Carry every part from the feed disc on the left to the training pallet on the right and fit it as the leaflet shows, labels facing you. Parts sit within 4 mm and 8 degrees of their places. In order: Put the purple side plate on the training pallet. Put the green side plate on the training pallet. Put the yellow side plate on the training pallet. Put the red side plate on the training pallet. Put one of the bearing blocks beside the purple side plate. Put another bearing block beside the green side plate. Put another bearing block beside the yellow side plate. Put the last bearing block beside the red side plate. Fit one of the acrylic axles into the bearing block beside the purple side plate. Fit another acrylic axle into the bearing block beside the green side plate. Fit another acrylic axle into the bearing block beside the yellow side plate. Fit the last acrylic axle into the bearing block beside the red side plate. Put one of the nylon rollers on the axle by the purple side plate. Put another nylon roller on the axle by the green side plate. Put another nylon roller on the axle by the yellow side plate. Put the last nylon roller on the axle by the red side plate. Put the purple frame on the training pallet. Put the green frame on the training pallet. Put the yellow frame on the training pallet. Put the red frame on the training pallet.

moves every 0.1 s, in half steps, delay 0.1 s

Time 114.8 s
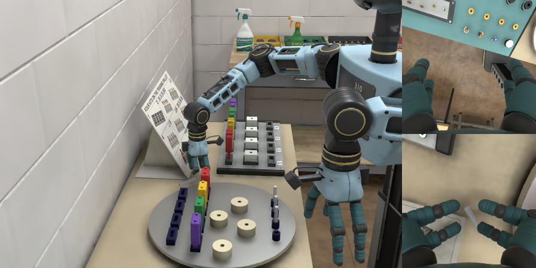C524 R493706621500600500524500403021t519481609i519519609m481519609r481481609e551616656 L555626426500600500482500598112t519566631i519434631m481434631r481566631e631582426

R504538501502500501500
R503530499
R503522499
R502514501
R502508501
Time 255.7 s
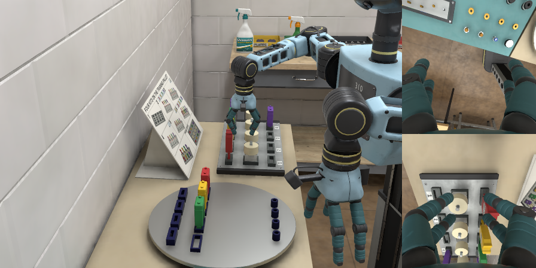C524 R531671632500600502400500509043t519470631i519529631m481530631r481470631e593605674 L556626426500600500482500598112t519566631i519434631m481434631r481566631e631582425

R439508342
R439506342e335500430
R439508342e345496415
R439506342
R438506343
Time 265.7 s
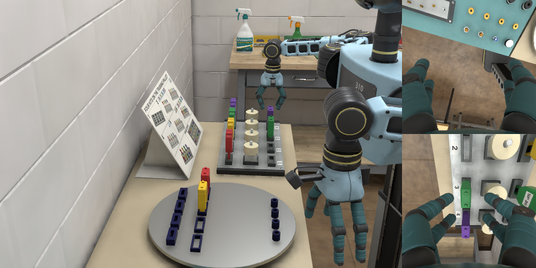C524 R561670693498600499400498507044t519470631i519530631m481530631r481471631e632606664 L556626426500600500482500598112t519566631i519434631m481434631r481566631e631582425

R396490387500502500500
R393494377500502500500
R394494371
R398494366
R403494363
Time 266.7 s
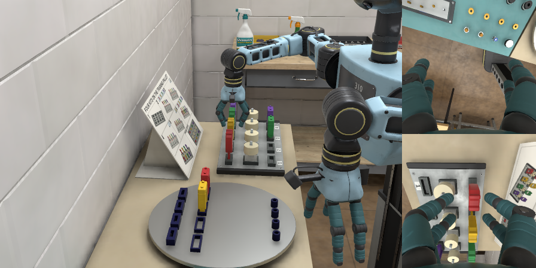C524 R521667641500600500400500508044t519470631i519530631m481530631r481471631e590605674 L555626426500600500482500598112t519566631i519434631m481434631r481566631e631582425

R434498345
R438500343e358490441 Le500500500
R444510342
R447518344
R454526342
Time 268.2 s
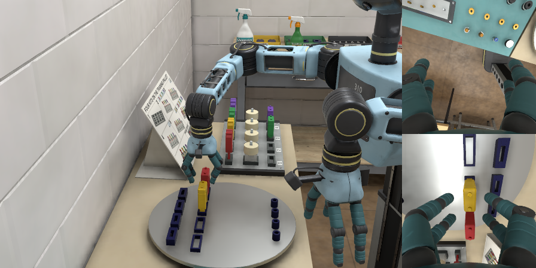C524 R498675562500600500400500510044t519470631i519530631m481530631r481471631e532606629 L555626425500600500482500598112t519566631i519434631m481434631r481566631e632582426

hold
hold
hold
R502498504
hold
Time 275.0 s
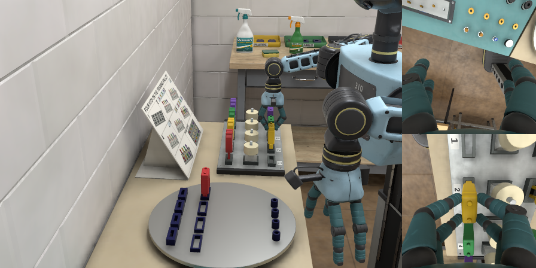C524 R561684672500600492400500509018t519484630i519518631m481518631r481483631e634609662 L556626426500600500482500598112t519566631i519434631m481434631r481566631e631582425

R501506496506500502500e499484502
R501506491509500501500e495476504
R502508489510500500500e498476503
R501510491509500501500
R500510493509500501500
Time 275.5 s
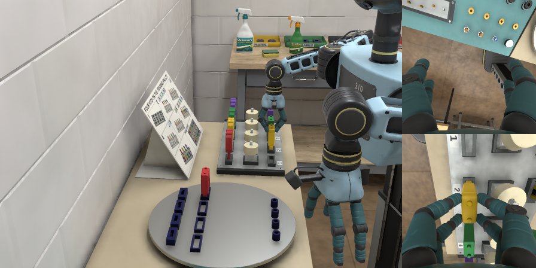C524 R562685671499600497400499509018t519484630i519518631m481518631r481483631e634606663 L556626426500600500482500598112t519566631i519434631m481434631r481566631e631582425

R501512496
R501510498
R501506498
hold
hold
Rt500507498i500487496m500488496r500511497
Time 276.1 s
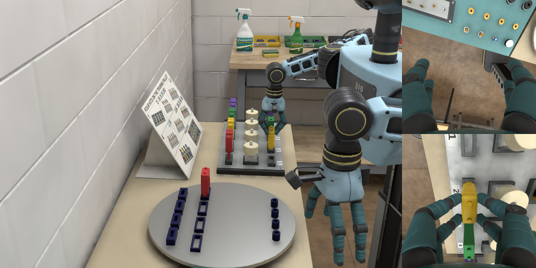C524 R562687670498600500400498508019t519483631i519519631m481518631r481482631e633605663 L556626426500600500482500598112t519566631i519434631m481434631r481566631e631582425

Rt500501500i500498500m500498500r500502500
Rt500498500i500502500m500502500r500498500
Rt500496500i500504500m500504500r500496500
Rt500492500i500508500m500508500r500492500
R502496501t500489500i500511500m500511500r500489500
R502480501i500507500m500508500r500492500
R501458498m500504500
R499426497r500498500e517492490
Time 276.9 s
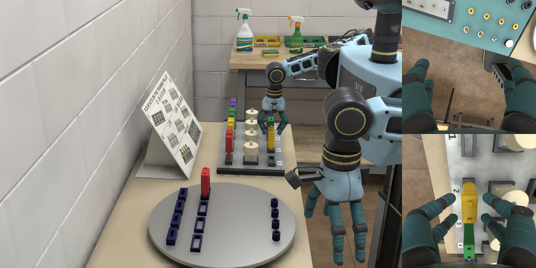C524 R562686670499600500400498508041t519472631i519529631m481529631r481472631e634605663 L556626426500600500482500598112t519566631i519434631m481434631r481566631e631582425

R493406495e514492490 Le502496501
R475412483497500501500
R454434468493500500500
R422458444490500500500
R395476423488500499500e402512554
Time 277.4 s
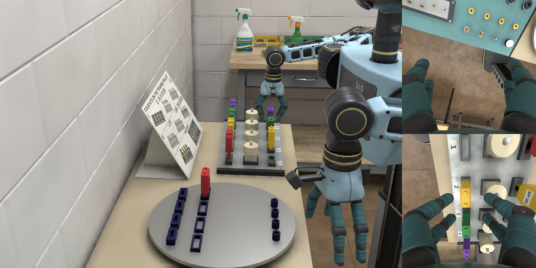C524 R558670668498600499400498509043t519470631i519530631m481529631r481470631e634603663 L556626425500600500482500598112t519566631i519434631m481434631r481566631e631582425

R381486406486500500500e377516556
R377488393484500501500
R381488387483500503500
R387488378483500503500
R393488373483500503500
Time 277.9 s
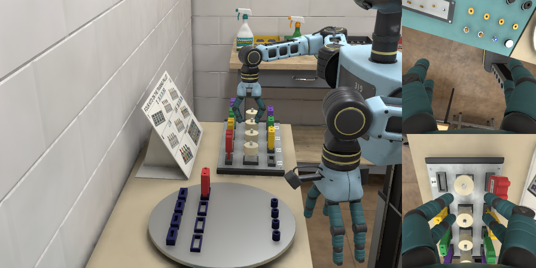C524 R535667648499599490400500509043t519470631i519530631m481529631r481470631e610605673 L555626426500600500482500598112t519566631i519434631m481434631r481566631e631582426

R399488368483500503500
R407488363483500503500
R414492361483500503500
R421502358483502503500
R426516357482502505500
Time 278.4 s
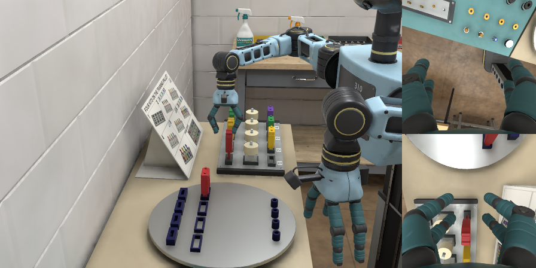C524 R514664620499598479400501509043t519470631i519530631m481529631r481470631e580605672 L555626426500600500482500598112t519566631i519434631m481434631r481566631e631581426

R435534358483500503500e384504449
R445546365485500504500e395504445
R459546387488500504500e417508448
R471538415489502505500
R485522448
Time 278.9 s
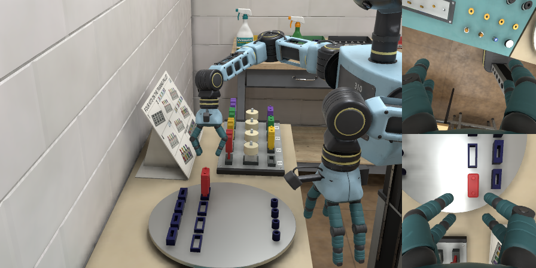C524 R501671590498595469400501509043t519470631i519530631m481529631r481470631e556606661 L555626425500600500482500598112t519566631i519434631m481434631r481566631e631581426

hold
hold
hold
hold
hold
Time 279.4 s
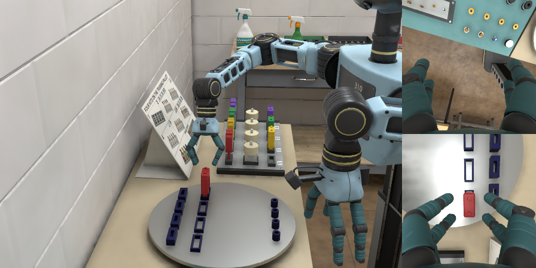C524 R499674584497594466400500510043t519470631i519530631m481529631r481470631e552607658 L556626426500600500482500598112t519566631i519434631m481434631r481566631e632581426

hold
hold
R502500504
hold
hold
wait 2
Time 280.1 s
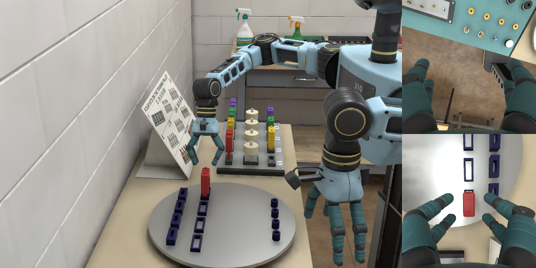C524 R499674584496594466400500510043t519470631i519530631m481529631r481470631e552607658 L555626426500600500482500598112t519566631i519434631m481434631r481566631e632581426

R502518501t500504501i500495500m500495500r500505500
R503536499
R503548499t500505500i500495500m500495500r500505500
R502546501t500506500i500494500m500495500r500505500
R502538501500500500500t500506500i500494500m500495500r500505500
R503526502t500505500i500494500m500495500r500505500
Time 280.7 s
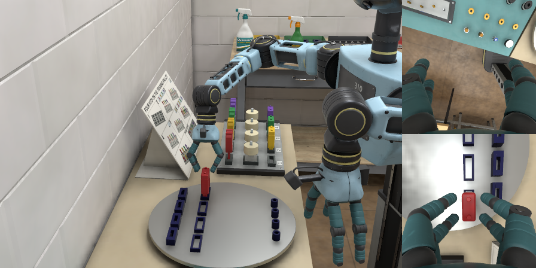C524 R499681584497594466400500510032t519476631i519524631m481524631r481476631e551609657 L555626425500600500482500598112t519566631i519434631m481434631r481566631e632581426

R503516502t500506500i500494500m500495500r500505500
Rt500506500i500494500m500495500r500505500
R502502501t500501500i500499500m500495500r500505500
Rt500503499i500494498m500495499r500504499
Rt500508497i500487495m500488496r500511496
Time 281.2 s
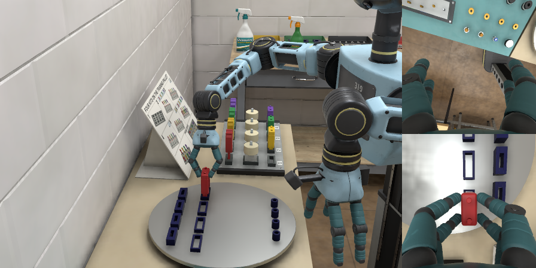C524 R499684584497594466400500510021t519482632i519519632m481519632r481482631e551610656 L556626425500600500482500598112t519566631i519434631m481434631r481566631e632581426

Rt500513495i500480492m500481492r500518493
R502486501t500514494i500479491m500480491r500519492
R503458502
R510434510t500513495
R522424520
R547434545
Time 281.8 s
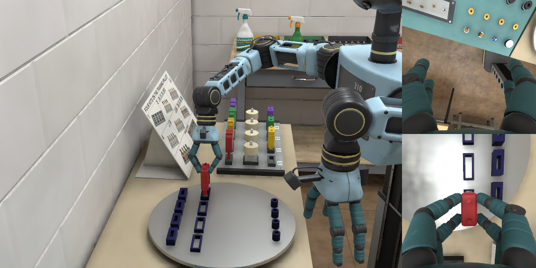C524 R499679584497594466400500510018t519483631i519518631m481517631r481483631e552609657 L555626425500600500482500598112t519566631i519434631m481434631r481566631e632581426

R575454574496500499500
R600470598
R616478614496498499500
R624480620496498499500
R626482621496498499500e688496527 Le500500500
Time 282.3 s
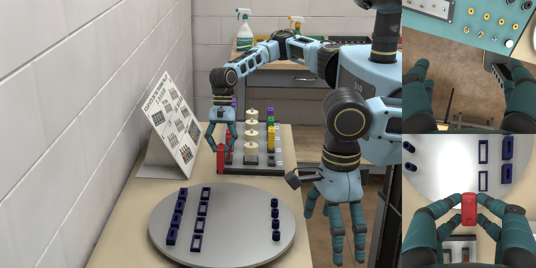C524 R514669600496593464401499510018t519483631i519518631m481517631r481483631e573605670 L555626426500600501482499598112t519566631i519434631m481434631r481566631e632581426

R626484621494500498500e692498506
R625484618e691502484
R621492613495500497500e672500465
R611506603497498498500e645496455
R601534594497498498500e616494456
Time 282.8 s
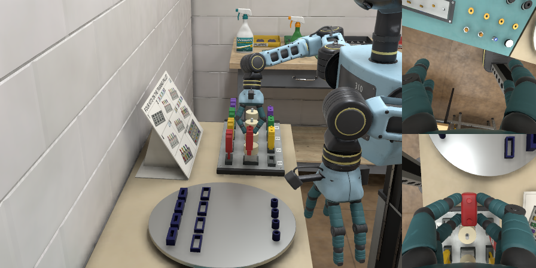C524 R539666626495592461401499510018t519483631i519518631m481517631r481483631e613605672 L556626426500600500482500598112t519566631i519434631m481434631r481566631e631581426

R589570586497498498500e582494462
R577588572e554498471 Le498502499
R561584559e531500483
R542560541e518502491
R524532521
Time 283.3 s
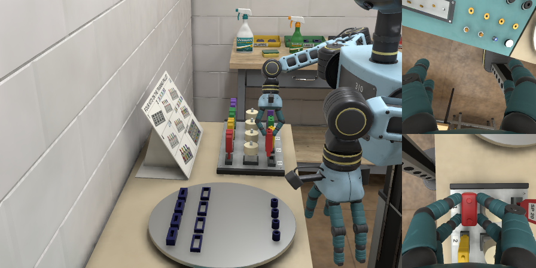C524 R556679643496591458400500509018t519483631i519518631m481517631r481483631e631604665 L556626426500600501482500598112t519566631i519434631m481434631r481566631e631582425

hold
R503502502500500500500
hold
R502500501
hold
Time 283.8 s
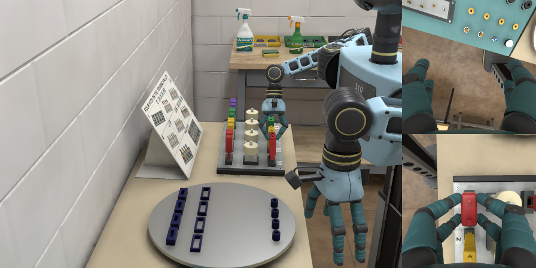C524 R559683646496591459400500509018t519483631i519518631m481517631r481483631e632605664 L556626426500600500482500598112t519566631i519434631m481434631r481566631e631582425

hold
R500502500
R498506499
R498510499
R500510500
R501508506
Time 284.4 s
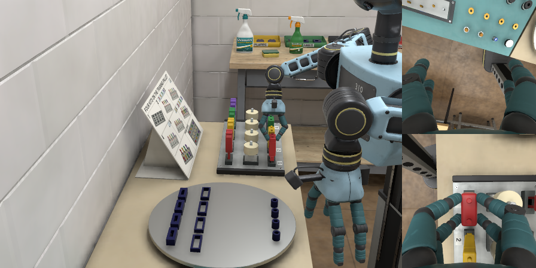C524 R559684646496591458400500509018t519483631i519518631m481517631r481483631e632605664 L556626426500600500482500598112t519566631i519434631m481434631r481566631e631582425

R502506508
R502506504503500499500
R503506499504500501500
R502506494507500500500
R501508491509500501500
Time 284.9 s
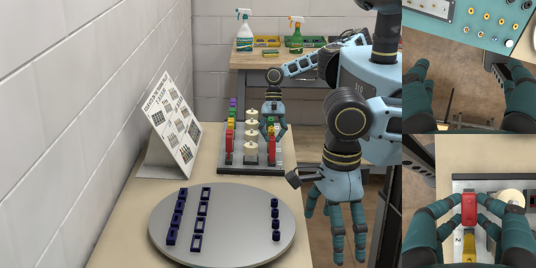C524 R559685646496591459400500509018t519483631i519517631m481517631r481483631e631605665 L556626426500600500482500598112t519566631i519434631m481434631r481566631e631582425

R501508491510500500500
R501510491510500500500
R502510494507500500500
R501510498
R500508500
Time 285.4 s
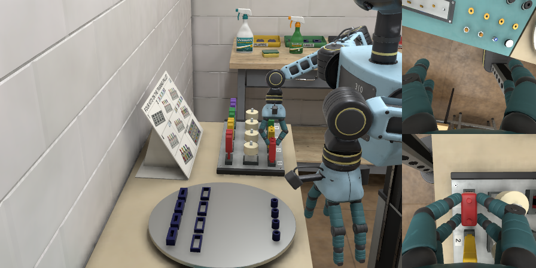C524 R559687645496594465400499509018t519483631i519517631m481517631r481483631e631604665 L556626426500600500482500598112t519566631i519434631m481434631r481566631e631582425

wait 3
Rt500510496i500483493m500484493r500516493
R502502501t500504499i500493498m500493498r500507498
Rt500499500i500501500m500501500r500499500
Rt500497500i500503500m500503500r500497500
Rt500496500i500504500m500504500r500495500
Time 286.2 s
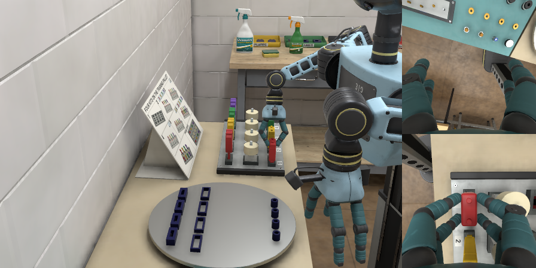C524 R559688645496594466400499509020t519482631i519519631m481518631r481482631e630603665 L556626425500600500482500598112t519566631i519434631m481434631r481566631e631582425

R500498500t500486500i500514500m500514500r500486500
R500480500t500481500i500519500m500519500r500482500
R500456500t500485500i500515500m500515500
R500420500e527492482
R496394499t500498500e530488482
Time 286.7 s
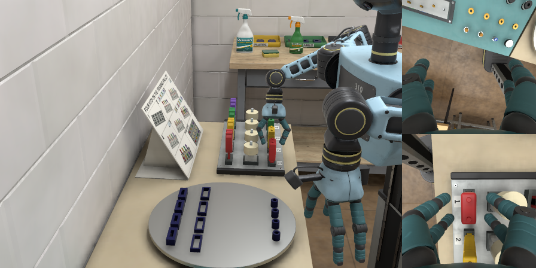C524 R559685645496594466400499509055t519464631i519535632m481535631r481465631e631603665 L556626426500600500482500598112t519566631i519434631m481434631r481566631e631582425

R480396494503500499500e506496495
R457414485508500498500
R422440466515500496500
R390458444522500496500
R376468415527500497500
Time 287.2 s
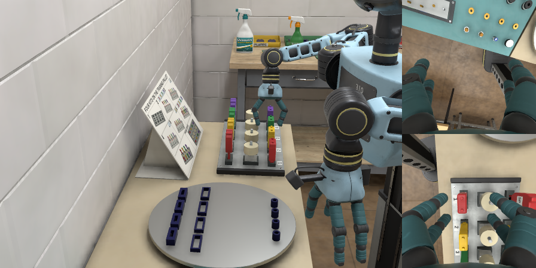C524 R553666642497596471400499509060t519462631i519538631m481538631r481462631e630601665 L556626426500600500482500598112t519566631i519434631m481434631r481566631e631583425

R383472388531500497500
R408472366531500497500
R435474355530500499500
R460478371524500500500
R481482397516500501500e367512474
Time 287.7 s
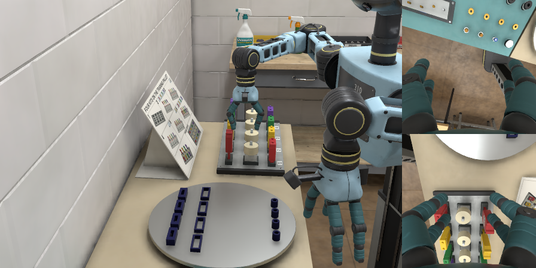C524 R531661620501600492400501509060t519462631i519538631m481538631r481462631e590603674 L555626426500600500482500598112t519566631i519434631m481434631r481566631e631583425

R494490438509500501500e422504480
Re462498491
hold
hold
hold
